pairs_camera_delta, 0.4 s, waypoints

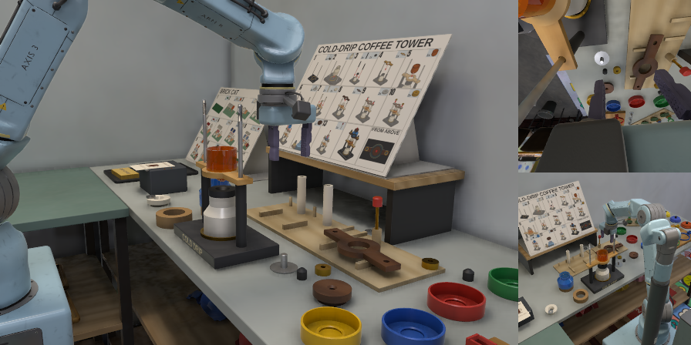R 32 -35 842, 0 98 21, 81 -12 57, 64. Camera 1146, 0 -98 -21

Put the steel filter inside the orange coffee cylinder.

position x=+5 y=+116 z=-36 rotation rx=+0.0 ry=+0.3 rz=-0.4
